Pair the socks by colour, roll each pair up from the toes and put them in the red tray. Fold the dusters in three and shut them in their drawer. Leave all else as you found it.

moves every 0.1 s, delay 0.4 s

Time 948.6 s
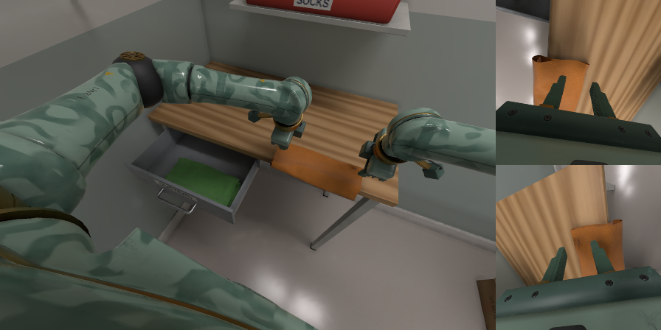C554 R580608322520590538459543419042e610535247 L526608348519590540540456581043e444548331 E526554

R486501482512500495505 L495501480512500495506
R485503484512500495500 L496503479513500495500
R486506484513500494506 L497507478513500494505
R485510485513500494500 L498510480513500494500
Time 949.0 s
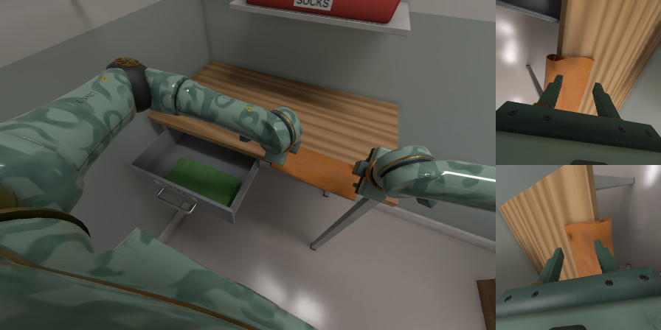C554 R574607314528579555465561429053e612538245 L523607339527579555535439571053e441551331 E526554

R485512487513500494505 L498512481513500494505
R488513489513500494500 L499513484513500494500e508525491
R491513492513500494506e488530503 L499514488512500494506e507523491
R495514495513500494500e489528502 L499515493513500494500e506522490
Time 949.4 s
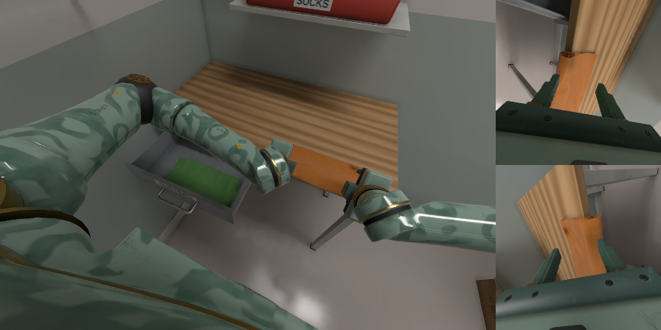C554 R568610307534565568471576442064e610546246 L522610330533565568529424558064e443559328 E526554

R497515497513500494505 L499515496513500494506
R498516497512500494500 L499515498512500494500
R499515499512500495500 L500514499511500494500
R501513502510500496500 L501513502510500495500
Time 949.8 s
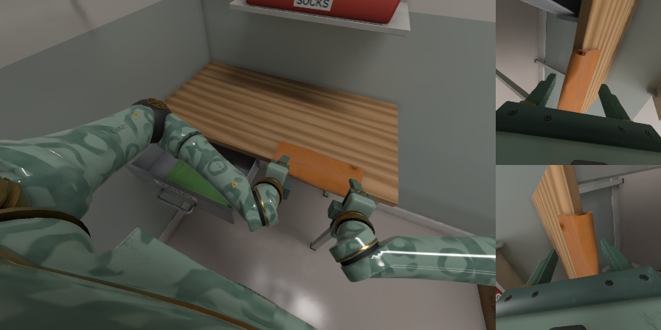C554 R564616304539548578478588457075e606559247 L521616325539548579522412543075e445569324 E526554

R502510506508500496503 L503510506508500497503
R504507508506500497500 L504508509506500498500
R504504509504499498500 L504505509504500498500
R502502506 L502502506
